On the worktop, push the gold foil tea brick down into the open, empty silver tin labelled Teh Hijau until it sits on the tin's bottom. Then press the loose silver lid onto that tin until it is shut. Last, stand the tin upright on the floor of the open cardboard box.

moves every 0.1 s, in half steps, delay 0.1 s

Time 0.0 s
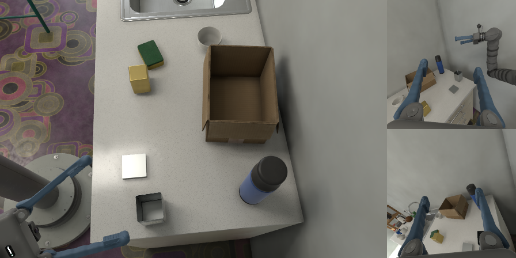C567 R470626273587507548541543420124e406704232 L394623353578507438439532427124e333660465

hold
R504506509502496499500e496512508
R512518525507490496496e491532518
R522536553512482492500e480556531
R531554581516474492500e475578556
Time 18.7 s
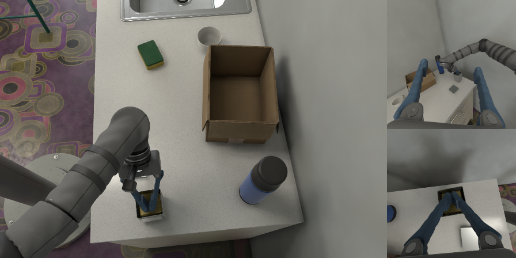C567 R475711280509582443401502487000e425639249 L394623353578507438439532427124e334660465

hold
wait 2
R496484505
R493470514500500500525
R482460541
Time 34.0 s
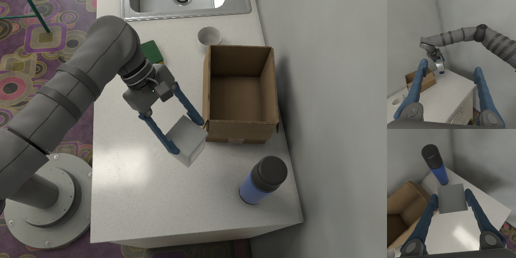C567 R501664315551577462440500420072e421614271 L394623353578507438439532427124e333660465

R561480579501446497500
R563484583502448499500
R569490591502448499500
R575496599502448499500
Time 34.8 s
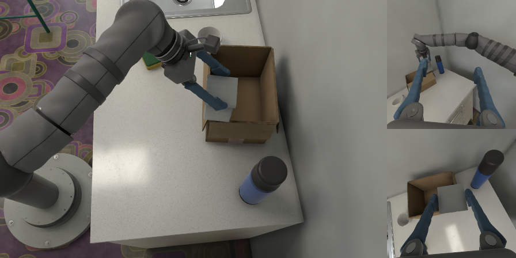C567 R523661343563577494491500400072e425624287 L394623353578507438439532427124e334660465

R534506547
R517504522
hold
hold
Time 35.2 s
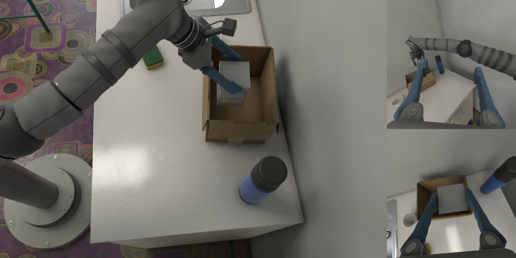C567 R530662353564577498496500400072e424629303 L394623353578507438439532427124e334660465

hold
hold
hold
R504520499
R510544500
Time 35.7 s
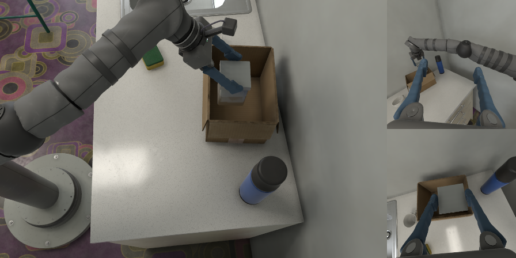C567 R530662353564576498496500400072e424629304 L394623353578507438439532427124e333660465

R517582500
R523612501
R526632502
R529642500
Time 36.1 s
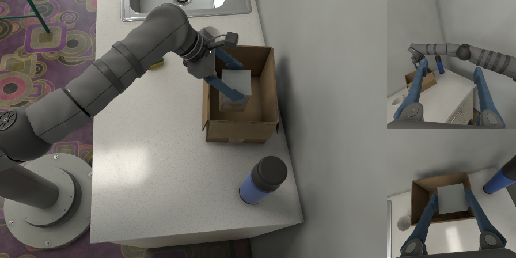C567 R533675353564576497496500400072e426635303 L394623353578507438439532427124e333660465

R528638498
R526628499
R518606502
R513584501
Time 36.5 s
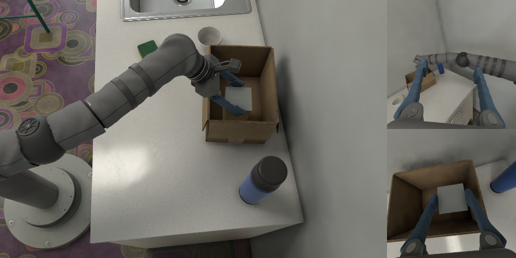C567 R537697353564577498496500400072e428647305 L394623353578507438439532427124e333660465

R506556501
R504536499
R502520499
R500508500
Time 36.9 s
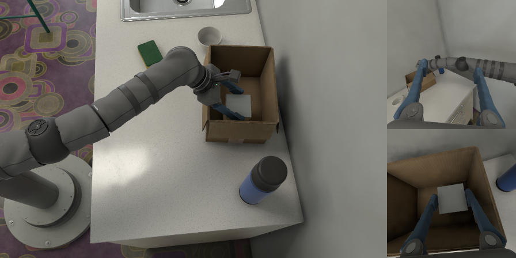C567 R539706353564576498496500400072e428654307 L394623353578507438439532427124e333660465

hold
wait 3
R500500500
R500502500
R500506500
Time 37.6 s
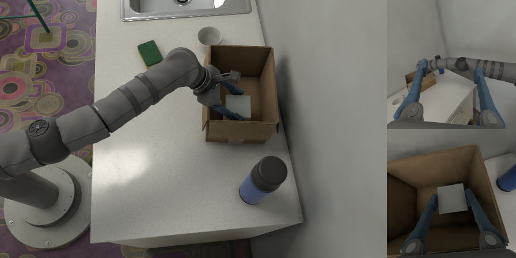C567 R539707353564576498496500400072e428654307 L394623353578507438439532427124e333660465

R500510500
R500512500
R500512500
R500516500
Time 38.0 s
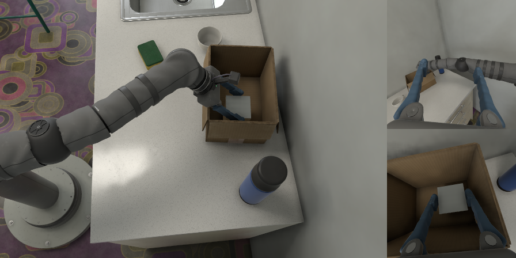C567 R539708353565576498496500400072e428655307 L394623353578507438439532427124e333660465

R500500500
hold
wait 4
R498500501501500502513
hold
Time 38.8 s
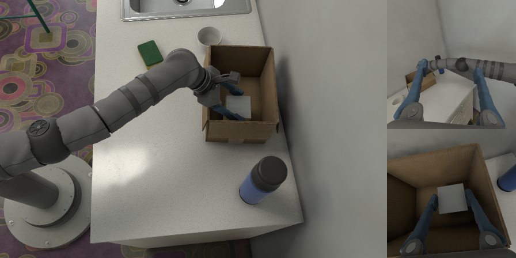C567 R539708353565576498496500400072e428655307 L394623353578507438439532427124e333660465

hold
hold
hold
hold
R499496498
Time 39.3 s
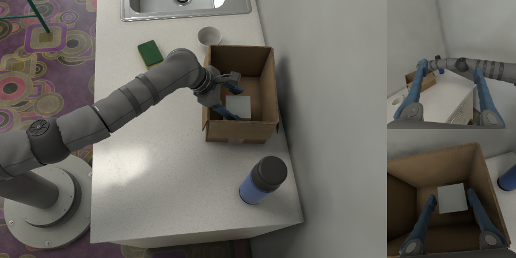C567 R539708353564577498496501400086e428655307 L394623353578507438439532427124e333660465

R497488499
R496472498
R493456500
R490434500
